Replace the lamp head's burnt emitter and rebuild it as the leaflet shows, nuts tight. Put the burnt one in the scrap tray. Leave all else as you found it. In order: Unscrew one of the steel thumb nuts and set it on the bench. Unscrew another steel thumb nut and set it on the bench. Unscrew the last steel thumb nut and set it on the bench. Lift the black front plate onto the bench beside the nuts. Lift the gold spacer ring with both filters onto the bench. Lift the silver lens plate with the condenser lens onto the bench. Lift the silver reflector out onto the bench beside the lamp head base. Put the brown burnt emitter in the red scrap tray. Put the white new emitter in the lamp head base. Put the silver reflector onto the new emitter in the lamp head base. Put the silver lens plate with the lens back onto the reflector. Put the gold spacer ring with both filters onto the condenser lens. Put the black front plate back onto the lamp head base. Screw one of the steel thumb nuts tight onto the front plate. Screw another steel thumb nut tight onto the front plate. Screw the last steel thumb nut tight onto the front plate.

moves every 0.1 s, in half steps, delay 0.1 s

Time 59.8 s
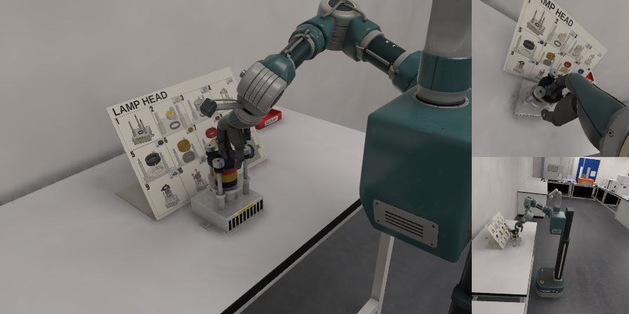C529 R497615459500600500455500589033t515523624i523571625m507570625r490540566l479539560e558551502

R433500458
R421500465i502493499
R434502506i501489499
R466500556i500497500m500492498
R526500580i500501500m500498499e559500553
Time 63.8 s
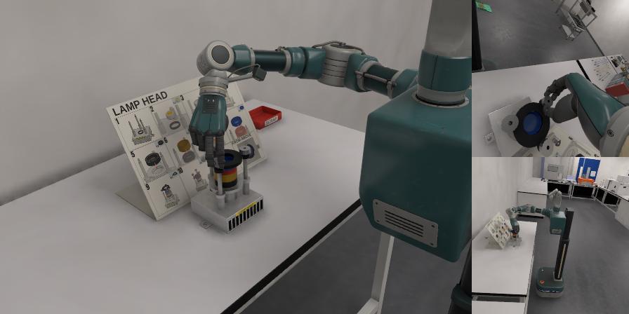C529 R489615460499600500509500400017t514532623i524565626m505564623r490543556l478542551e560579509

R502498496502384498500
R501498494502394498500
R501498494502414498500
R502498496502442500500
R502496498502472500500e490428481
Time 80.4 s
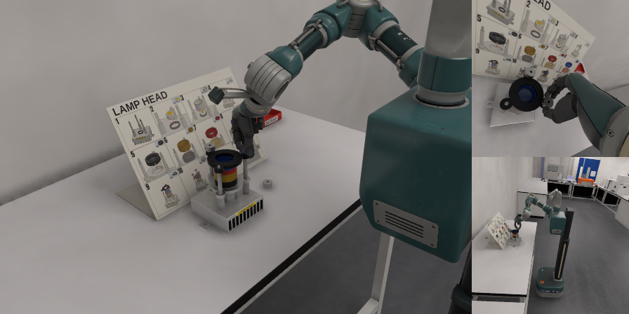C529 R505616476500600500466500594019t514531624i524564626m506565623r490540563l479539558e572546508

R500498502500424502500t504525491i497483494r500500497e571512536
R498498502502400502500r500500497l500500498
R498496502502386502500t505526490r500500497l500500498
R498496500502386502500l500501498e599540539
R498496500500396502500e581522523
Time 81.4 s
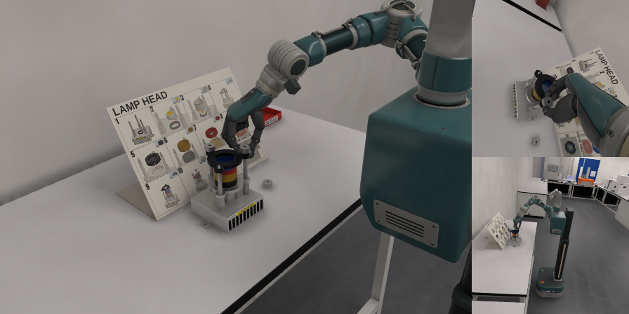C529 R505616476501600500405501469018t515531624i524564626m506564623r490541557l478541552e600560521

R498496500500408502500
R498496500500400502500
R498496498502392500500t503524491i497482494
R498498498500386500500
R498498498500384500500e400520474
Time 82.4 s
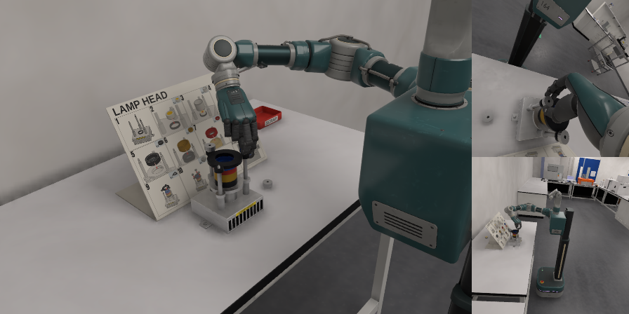C529 R504615476500600499553500416018t515532624i523565626m506565623r490542556l478541551e565575512

R502494496502466500500e476466483
hold
R502494498
hold
hold
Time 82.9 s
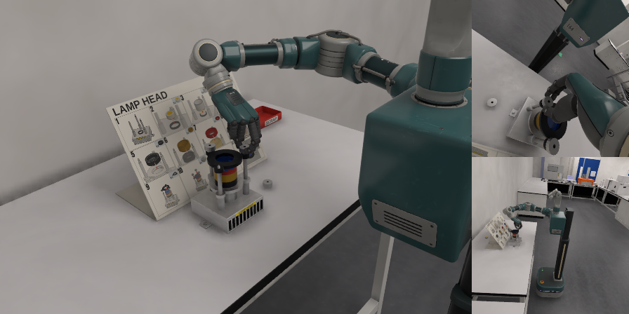C529 R504615476500600500570500429018t515532624i523565626m506565623r490542556l478541551e562571510

R502496496t502516495i499488496m500497499
R502500496t501504499i500497499m500499500
Rt500499500i500501500m500501500
Rt500499500i499502500m500502500
Rt500499500i499502500m500503500
R502500498500502500500t500499500i500503500m500503500
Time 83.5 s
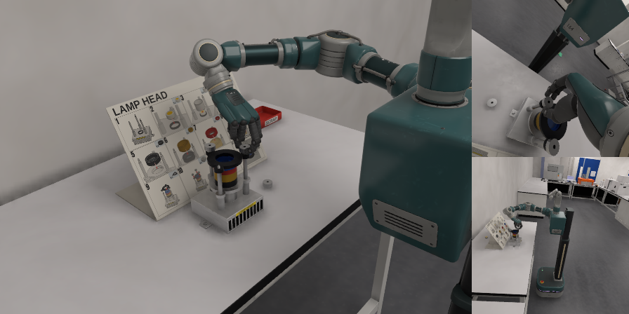C529 R504615476500600500570500429023t514528624i523567626m506567623r490542556l478541551e562571510

R500500498500520500500t501493500i500507500m500506501r500499502l500499501e511498507
R500500498500542500500t501492499i500505499r500497503l501497503
R500498498500570500500t501495500r500499506l501498505e552500528
R502498498500592500500m500500501r500499504
R502498500500604500500l500500502e585496538
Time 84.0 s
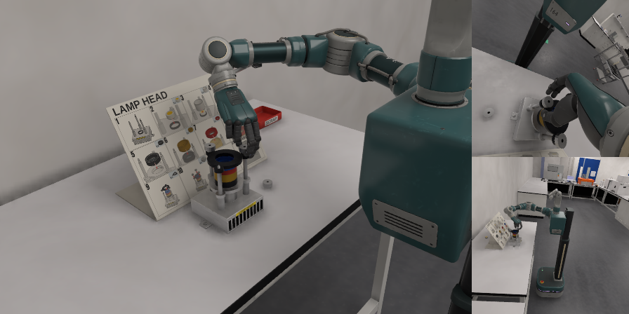C529 R504615476500600500533500406036t515521624i523572625m506572625r490540561l479539556e571571515

R500498498500606500500r500500502l500500502
R500498498498606500500i500499500r500500502e592482527
R500498496498606502500r500500502
R500498498500606502500r500500502l501500502e584462512
R500496496500602502500r500500502
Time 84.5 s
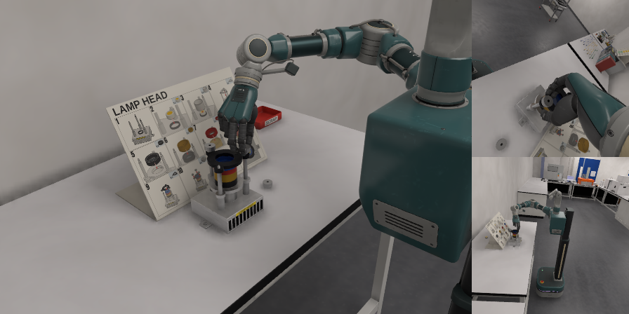C529 R504615476501600501444501417036t515521624i523572625m506572625r490540564l479539558e593566521

R499496494498594502500e554434494
R499498494498586502500r500500501l500500501
R500498496498576502500
R500498496498566500500e508444481
R502498496500548500500t500505500i500497500m500495500
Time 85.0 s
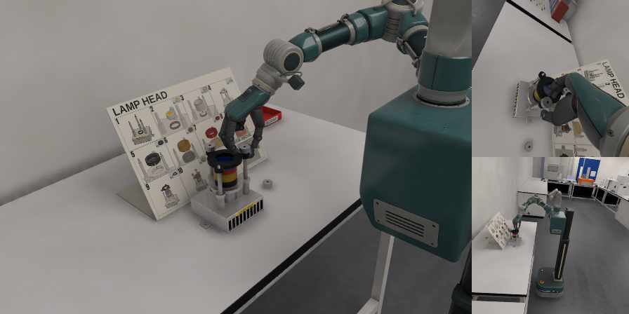C529 R504615476500600500403500474035t515521624i523571625m506572625r490540566l479539560e601550518

R500500496500526500500
R500502496t500505500i500497500m500495500
Rt500504500i500497500m500495500
Rt500504500i500497500m500495500
Rt499499500i500497500m500495500
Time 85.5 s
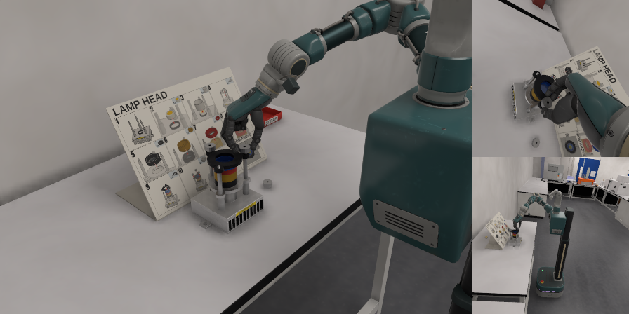C529 R504615476500600499401500485023t516527625i523567625m506563625r490540566l479539560e600547517

Ri500497501m500495500
Ri500497501m501500500
R502500498502490500500i500495500m500501500
R502500498502472500500i500493500
R502500498500450500500t501506499i500496499m500496499e504548518
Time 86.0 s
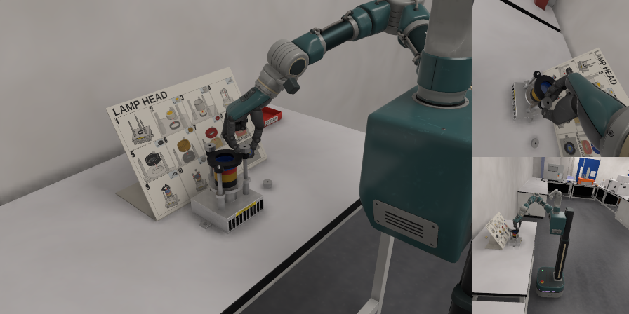C529 R504615476500600500403500477023t515526625i524563627m506562626r490540566l479539560e600548517

R502500498500432500500t501516496i499491497m500491497r500500498l500501498e497590529
R502500500502420500500t502525492i498487495m499487495r500500497l501500497e481616528
R502500500502410500500t502527490i497485494m499486493r500500497l501500497
R502500500500400500500t502525491r500500497l501500497
R500500498500396500500r500500497
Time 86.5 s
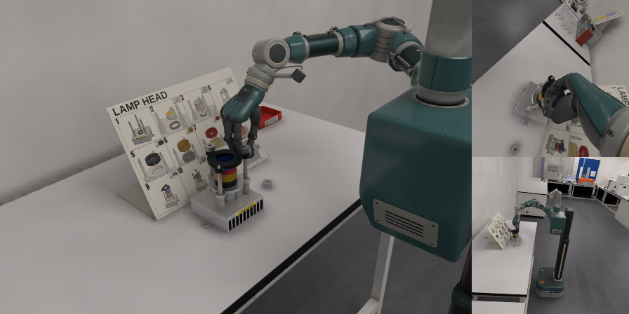C529 R504615476500600500441500419017t516530624i524563626m506561625r490540562l479539556e594569522

R500500498500394500500r500500497l500500498
R500500500502394500500r500500497l500500498e406514475
R500500500502394500500
R502498498502394498500t501523492r500501498l500501498e405490461
R502500500502396498500
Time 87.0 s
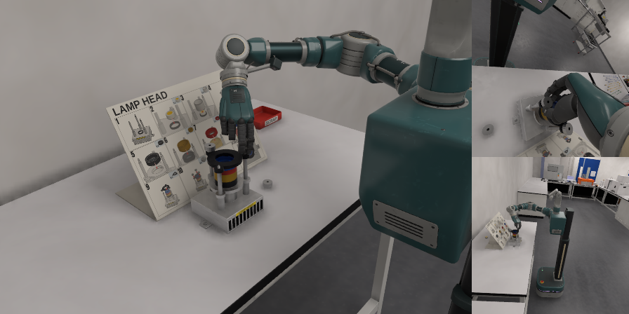C529 R504615476499600499528499404017t515530624i524563626m506561625r491540558l479540553e572574516

R500498500504414500500e433488464
R500500500502436500500r499501498l500501499e454482471
R502496500502464500500
R500494500e487478490
R500496500502498500500t504524492r500502499l500501499e493484495
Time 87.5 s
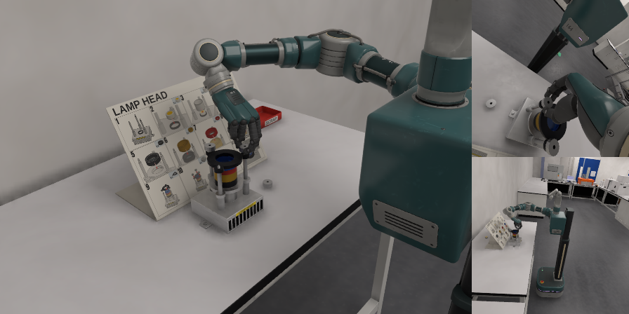C529 R504615476500600499570499429017t513530624i524562626m506561625r490541556l478541551e562570510

hold
Rt504522492i498487495m500488494
Rt502517495i499490497m500490496
hold
R502490496i498490497m500491496
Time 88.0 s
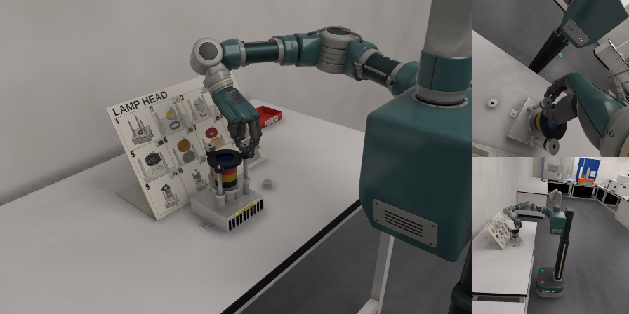C529 R504614476500600500570500429018t515529624i525562626m506561625r490543556l478542551e562569510

R504470500500504500500
R509460509500510500500
R517472522500518500500
R528502535502530500500
R538536550500546500500e573518540
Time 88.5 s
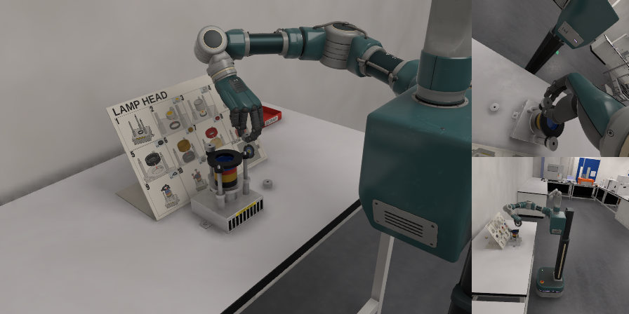C529 R507609480500600500561500421018t515529624i524562626m506561625r490543556l478542551e568567513

R543560559500560500500e592526543
R546572563500572500500t503519494m499490496e606532542
R547572559500578500500t503522493i497488496m499489495e611534535
R547570559500580500500t503524491i497487495m499488494
R545570559498580500500t503526491i497486495m500487494
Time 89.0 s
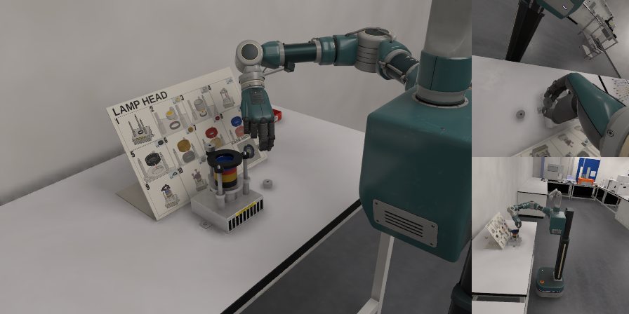C529 R519626496500600500504500400018t515529624i524562626m505560625r490543556l478542551e595574523

R546572561500578502500
R543578557500574502500t503525491e605526502
R538584548500568500500
R528582535500554500500
R516570518500534500500
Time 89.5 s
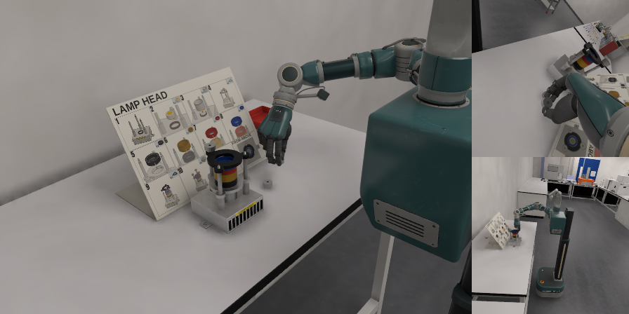C529 R529647510500600499445499416017t515529624i524562625m506560625r490543556l478542551e618582523

R507546507500518502500
R500520500
Rt502519494i498490497m500490496
R500498496502500500500t502518494m500491496
hold
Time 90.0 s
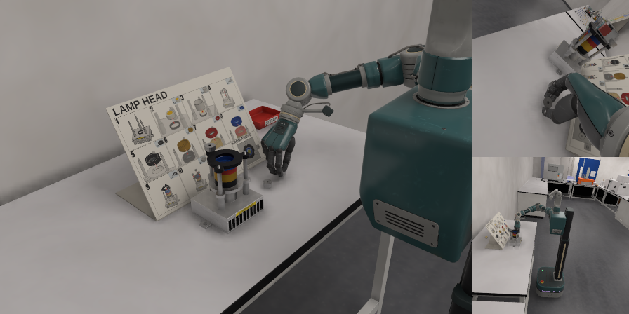C529 R529653511499600499439499421018t515529624i524562626m506561625r490543556l478542551e620584522

hold
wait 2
R502498500
hold
hold
R500498498
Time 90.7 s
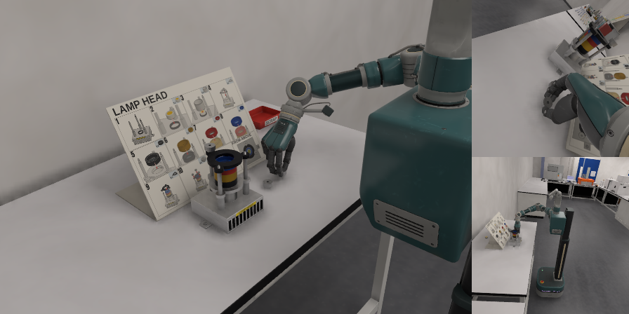C529 R530653511499600500439499421018t515529624i524562626m506561625r490543556l478542551e620584522

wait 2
R500510498
R502520498498500500500
R502518498
hold
R500502496t501519494m499490496
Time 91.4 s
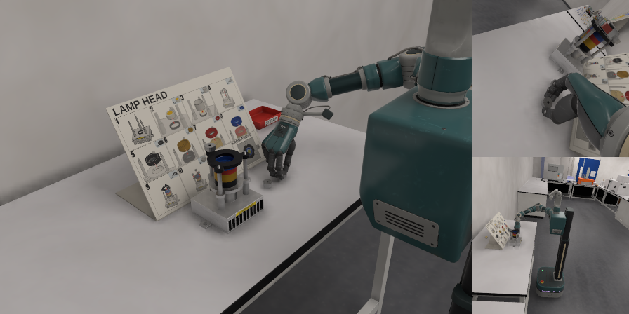C529 R530655511499600499439498421018t515529624i524562626m506560625r490543556l478542551e620586522

Rt501522493i498488496m499489495
Rt502524491i498487495m500488494
Rt501513496i499493498m500494497
R500500498t501500500i500501500m500500501
Rt500499500m500501500
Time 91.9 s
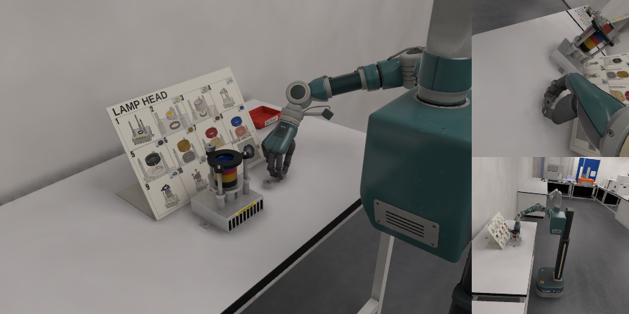C529 R530656511499600499439499421018t515528624i524562626m506560625r490543556l478542551e620586522

Rt500499500i499502500m500502500
Rt500498500i499502500m500502500
Rt500497500i500503500m500503500
R500486496t500493500i500508500m500510500r500498504l500499503
R497460494500504502500t500495500r500499504e510482499
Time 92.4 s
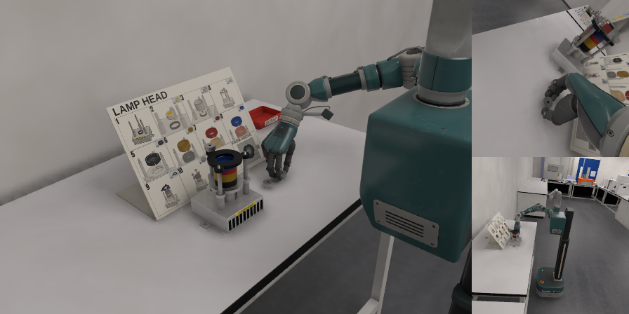C529 R530655511499600499439499421029t515523624i524568626m506566625r490542557l478542551e620586522

R489432489500520502500t500498500i500504499m500506500r500498507l501498506e516468500
R476414481500544500500l500499503e522458499
R462414470500562498500t500502500i500498500m500499500r500500503l500500503e520460498
R452422465500570500500r500500502l500500502e504452498
R449444462500572500500r500500502
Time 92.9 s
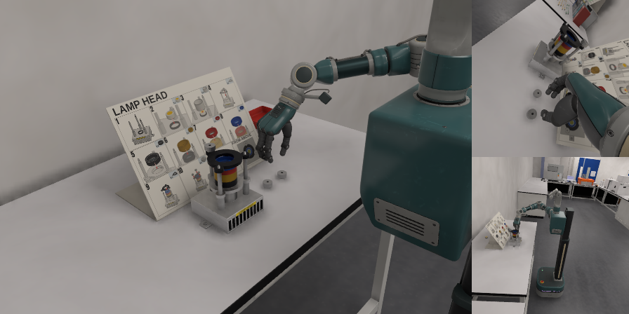C529 R523636507499600500413499450034t515522624i524571625m506571625r490541564l478540557e623575522

R449452464500572500500
R452454465498570500500r500500501l501500501
R454458465498568500500e458472503
R456460467498570500500e448484504
R454458467500574500500l500499501
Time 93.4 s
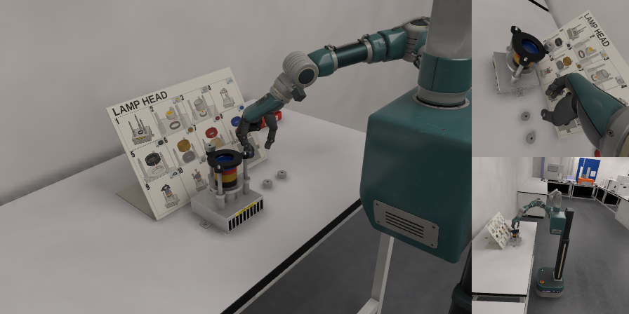C529 R511626499500600500400500508033t515523624i524570625m506571625r490541566l479540559e614566522

R450456466500578500500
R445452462500582500500
R445450460498582500500
R443450460498582498500e372448461
R441448459498582498500e369444445
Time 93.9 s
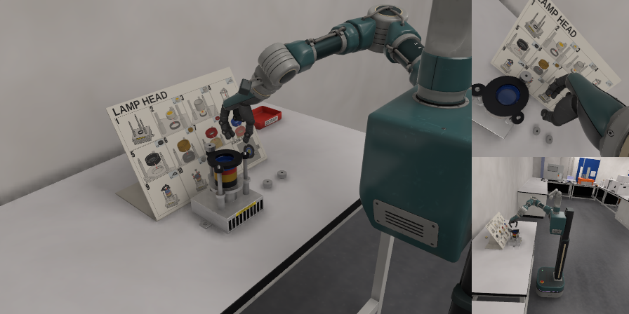C529 R497614491500600500429500570033t515523624i524570625m506571625r490541566l479539560e586556518

R438452457500576498500e375444432
R440462455500564498500e389456429
R451490464500550498500e413480442
R469522476500536500500
R484546488500522500500
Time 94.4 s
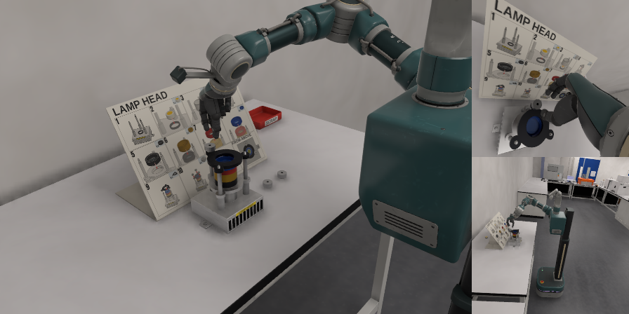C529 R484609482500600500473500596033t515523624i524570625m506571625r490541566l479539560e561549503

R493550495
R498536496
R502516496
R502502496
hold
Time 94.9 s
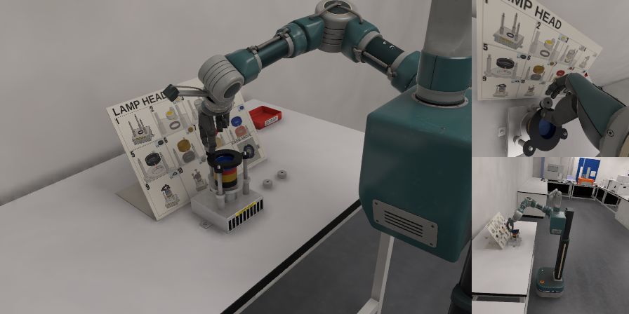C529 R484616481500600500476500597033t515523624i524570625m506571625r490541566l479539560e558552503

hold
R522498497
R542498495
R547498488
R530498478
R489500471e478498483
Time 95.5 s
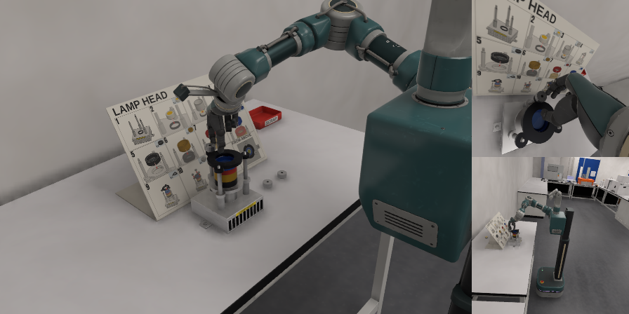C529 R491616480499600500476500597033t515523624i524570625m506571625r490541566l479539560e562552505

R450500468e456500467
R426500475e445506458
R419502483i501494499e451512464
R442502521i500491498m501496499e483512490
R481500563i500498500m501492499
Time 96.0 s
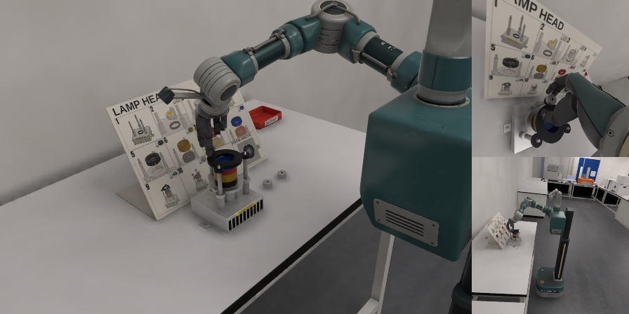C529 R478616477500600500477500597035t515523624i523571625m506574626r490541566l479539560e552553498

R543496573m501498500
R586498544
R586498482i500501500e548486529
R563500440t489504500
R504498433t492506500
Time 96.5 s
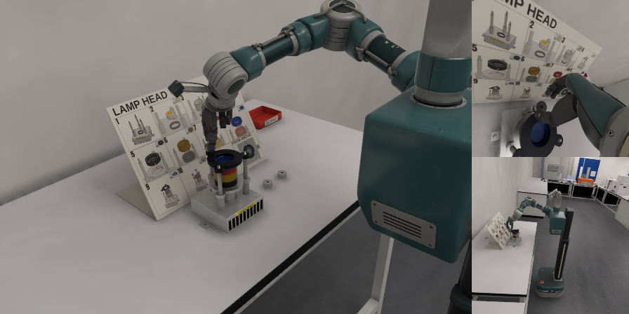C529 R489616484499600500477500597036t518520624i523571625m507570625r490541566l479539560e563551506

R454500449t497502500
R424502473t498501500
R419502483i501494499
R442500519t501500500i501491499e480510488
R481498561i501498500m500493498e518504518
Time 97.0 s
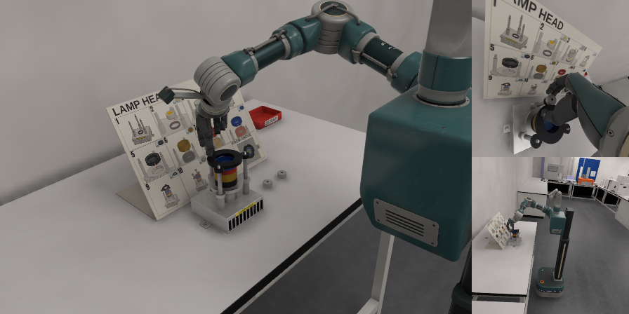C529 R478616477500600500477500597034t514523624i523571625m507573626r490541566l479539560e552553498

R541496572m500499499e558494545
R586498542i500501500
R586498482
R563500440t488502500m500500501
R506498435t489506499
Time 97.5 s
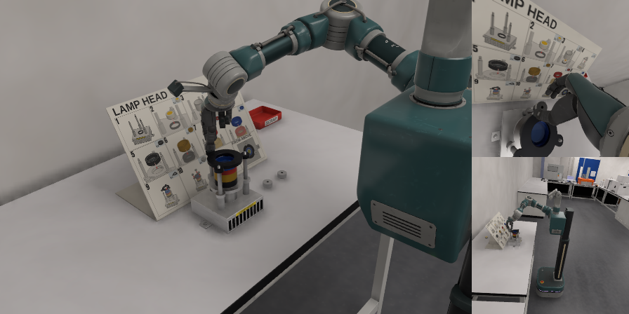C529 R489616484500600500477500597036t519520625i524571625m507571625r490541566l479539560e563551506

R454500449t497502499
R424502471t498501500e442504457
R417502482
R442500519i500492499
R481500561t501500500i500498500m500493498
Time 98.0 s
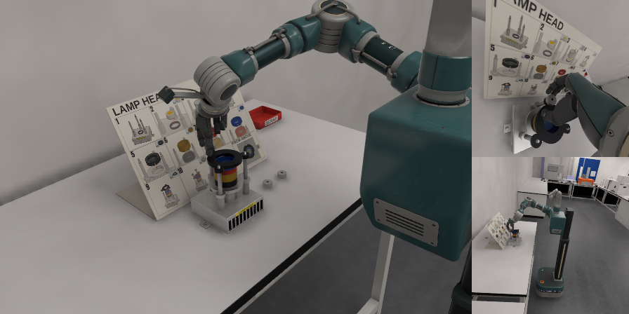C529 R478616477500600500477500597035t514523624i524571625m506573626r490541566l479539560e552553498

R543498573m500499499
R586498542e573490552
R586498480e547482527
R563498440t488503500
R506498435t489506499
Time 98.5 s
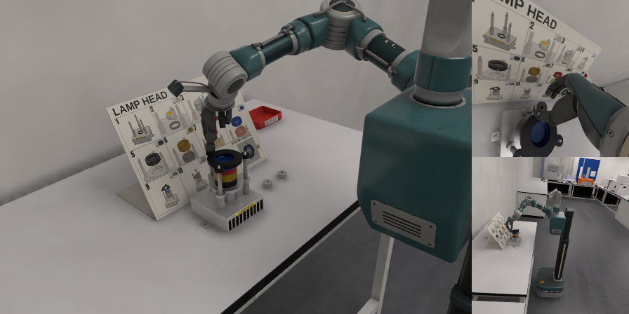C529 R489616483500600500477500597036t519520625i524570625m506571625r490541566l479539560e563551505

R454500449t497502500
R424502471
R417500482t501500500i501495499
R442500519i500492499
R481500561i500498500m500493499e518504518
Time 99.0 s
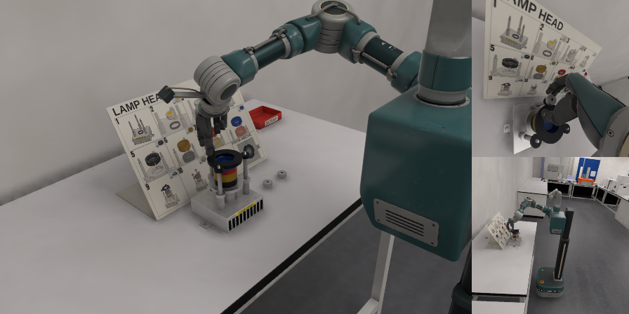C529 R478615477500600500477500597034t515523624i523571625m506574626r490541566l479539560e552553498

R541498572i501500500m500498500
R586498542i500501500
R586498482t497500500m500501500
R563498440t489502500
R506498433t490506499e469492476
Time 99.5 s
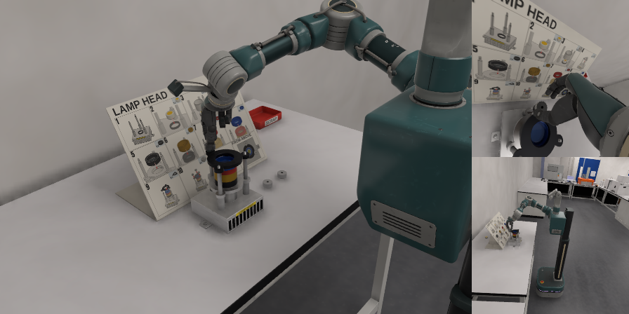C529 R489615484500600500477500597036t519520625i524571625m506571625r490541566l479539560e563551506

R454500449t497502500e447498460
R424502471t498501500
R417502484i501494500
R442500521i501491499
R481498561i501498500m501493499
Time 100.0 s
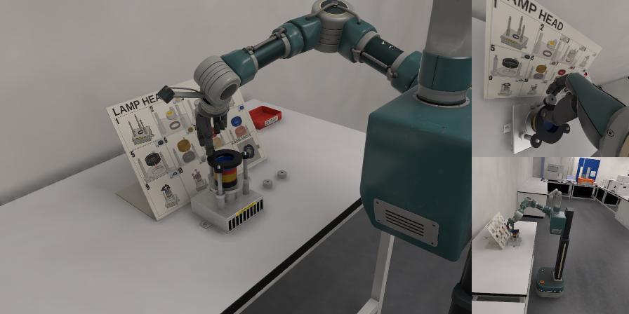C529 R478615477500600500477500597035t515523624i523571626m506574626r490541566l479539560e552553498

R543498571m500498500e556498546
R586500542i500501500e572488550
R586498482
R563500440t488504500
R504498433t491506499
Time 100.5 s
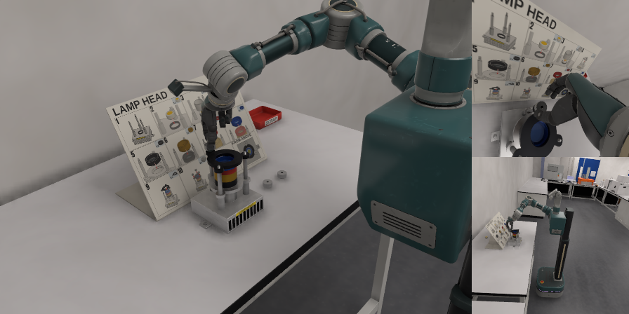C529 R489615484500600500477500597036t518520625i524570625m506570625r490541566l479539560e563551505

R454500449t498502500
R424500471
R417500482t501500500e449508462
R442500519i500492499m501497499e480506486
R481500561i500498500m501493498
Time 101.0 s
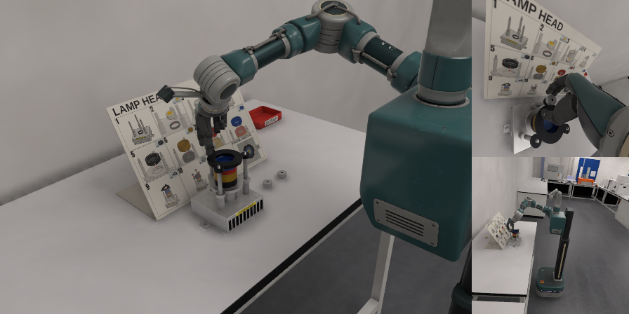C529 R478615477500600500477500597034t515523625i524571625m506573626r490541566l479539560e552552497

R543498571m500499500
R580498543i500501500
R553498492
R509500459t489503500e482494484
R485500461t490508499
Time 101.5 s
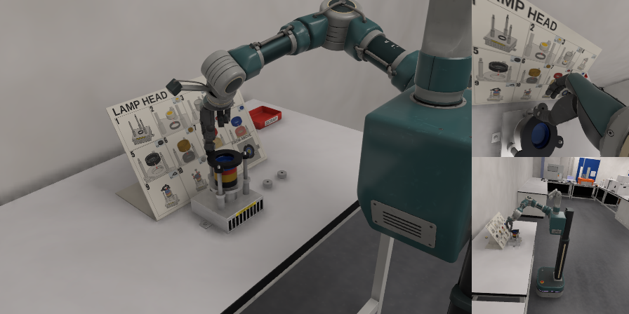C529 R485615485499600500476500597039t521517625i524571625m506571626r490541566l479539560e560552504

R487500479t492506499
Rt496502499
Rt499500500
Rt502499500
hold
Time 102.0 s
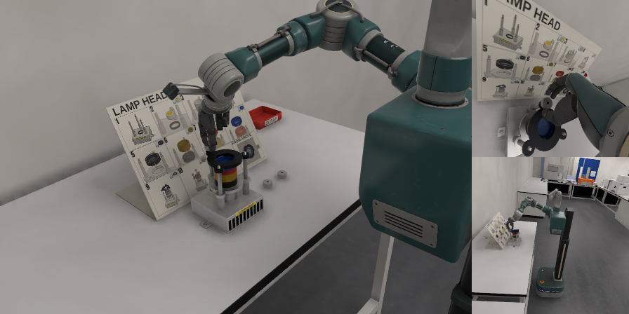C529 R483615481500600500476500597033t514523624i524571625m506571626r490541566l479539560e558551502

Rt501499500
R498500496
hold
R500500496
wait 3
R522498495
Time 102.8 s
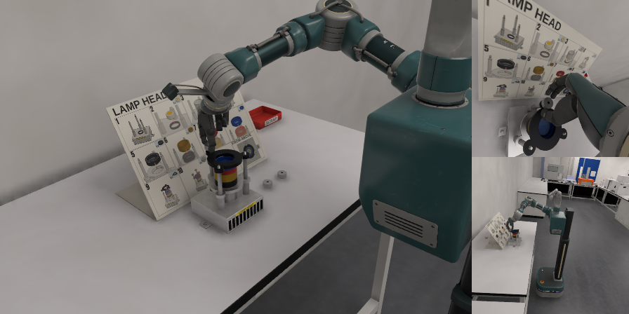C529 R483615481500600500476500597033t515523624i524571625m506571626r490541566l479539560e558551502

R541498493
R547498488
R532500478
R490500471
R450500468
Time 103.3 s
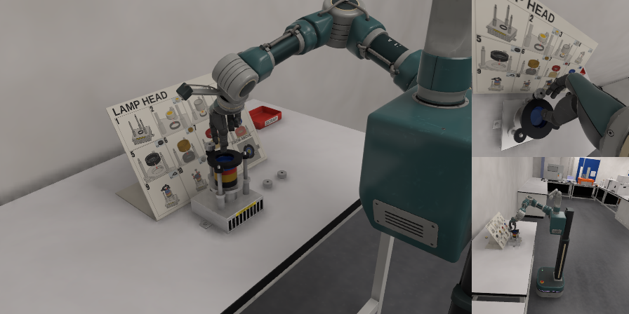C529 R491615479500600500476500597033t515523624i524571625m506571626r490541566l479539560e561551504

R424500475
R415500484i501493499e451508462
R440502519i501490499m501496499e482506488
R481500561i501497500m501492498e520504520
R543498573i501500500m500498499
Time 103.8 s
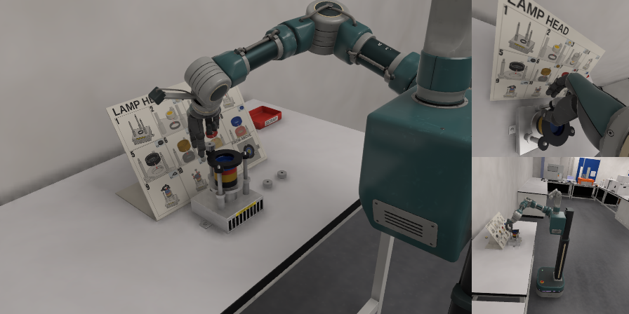C529 R475615479501600500476500597033t515523624i524570625m506571626r490541566l479539560e553552499

R580498547t500501500i500499500m500497500
R554498494t498504500i500496500m500495500
R509500461t486504500
R483500462t492503499i500496500m500495500
R485502480i500496500m500495500
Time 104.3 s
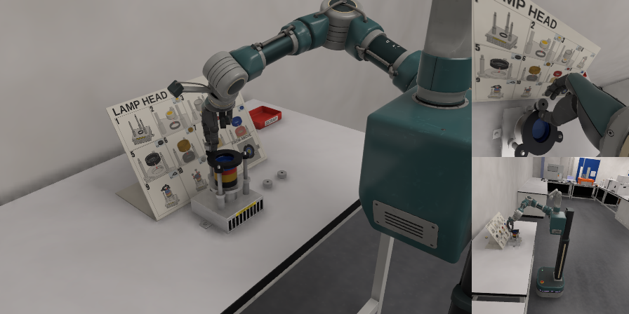C529 R484615482499600500477500597030t516521625i524566625m506566625r490541566l479539560e558552503

Ri500496500m500495500
Ri500495500m500501500
Rt500503500i499500500m500499500
R499500494500496500500t500510499i499497499m500496498r500500499l500500499
R500498496500478500500t501519496i498493497m500491496r500500497l501500497
